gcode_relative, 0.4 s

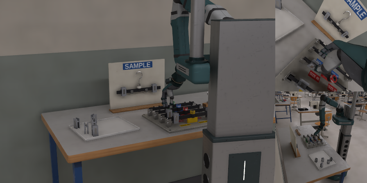R 414 165 99, -10 3 -99, 95 29 -8, 44, tips 15 17 124, 21 76 126, 5 76 125. Base. Camera -1288 591 593, 96 -15 -23, -16 -99 -1

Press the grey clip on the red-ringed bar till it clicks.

G91 G1 X15.3 Y6.8 Z-6.5 A-1.6 B-4.7 C4.9 S44.4
